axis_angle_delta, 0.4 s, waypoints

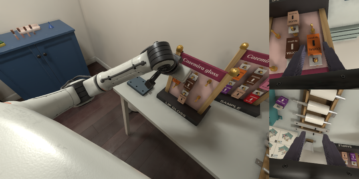R 379 -430 216, 48 -13 -87, 19 98 -4, 46. L 584 48 193, 67 -22 -71, 31 95 0, 46. Base. Head 28 49. Camera 139 37 558, 58 31 -75, 47 -88 0

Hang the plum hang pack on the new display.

right position: -2.0 -9.5 -6.2; rotation: -0.13 -0.60 -0.79 16.0
left position: -4.7 2.3 2.7; rotation: 0.01 0.91 0.40 1.1
base: 0.0 0.0 0.0
